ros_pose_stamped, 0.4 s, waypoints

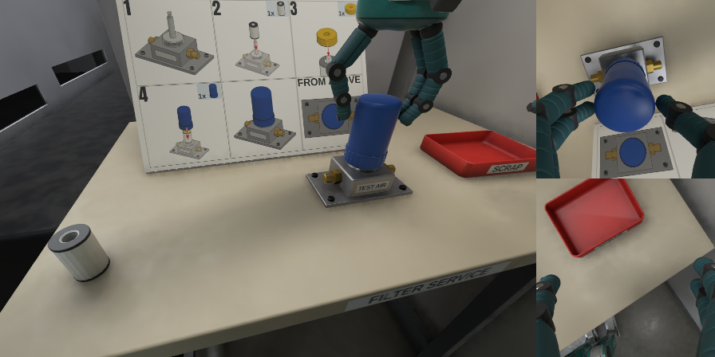R 442 -393 138, 35 -13 -93, -32 -95 1, 126, tips 0 -75 146, 12 74 147, -12 74 147. L 490 -138 120, 0 -1 -100, 4 100 -1, 59, tips 0 39 145, 12 -37 146, -12 -38 147. Base. Head 0 35. Camera 196 0 220, 82 0 -58, 0 -100 0
right_pose: {position: {x: 0.4420, y: -0.3928, z: 0.1377}, orientation: {x: 0.969, y: -0.157, z: 0.188, w: 0.036}}
right_gripper: {position: 0.1261}
right_thumb: {thumb_x: 0.0000, thumb_y: -0.0750, thumb_z: 0.1456}
right_index: {index_x: 0.0115, index_y: 0.0737, index_z: 0.1467}
right_middle: {middle_x: -0.0115, middle_y: 0.0737, middle_z: 0.1467}
left_pose: {position: {x: 0.4903, y: -0.1380, z: 0.1197}, orientation: {x: 0.022, y: 1.000, z: -0.003, w: 0.001}}
left_gripper: {position: 0.0594}
left_thumb: {thumb_x: 0.0000, thumb_y: 0.0389, thumb_z: 0.1451}
left_index: {index_x: 0.0115, index_y: -0.0374, index_z: 0.1465}
left_middle: {middle_x: -0.0115, middle_y: -0.0379, middle_z: 0.1468}
base: {forward: 0.0000, left: 0.0000, turn_left: 0.000}
head: {pan: -0.001, tilt: 0.618}

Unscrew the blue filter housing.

right_pose: {position: {x: 0.4420, y: -0.3927, z: 0.1379}, orientation: {x: 0.969, y: -0.157, z: 0.188, w: 0.036}}
right_thumb: {thumb_x: 0.0000, thumb_y: -0.0749, thumb_z: 0.1456}
right_index: {index_x: 0.0115, index_y: 0.0736, index_z: 0.1468}
right_middle: {middle_x: -0.0115, middle_y: 0.0736, middle_z: 0.1468}
left_pose: {position: {x: 0.4902, y: -0.1382, z: 0.1197}, orientation: {x: 0.449, y: 0.894, z: -0.002, w: 0.004}}
left_gripper: {position: 0.0438}
left_thumb: {thumb_x: 0.0000, thumb_y: 0.0278, thumb_z: 0.1441}
left_index: {index_x: 0.0115, index_y: -0.0283, index_z: 0.1455}
left_middle: {middle_x: -0.0115, middle_y: -0.0287, middle_z: 0.1458}
base: {forward: 0.0000, left: -0.0001, turn_left: 0.000}
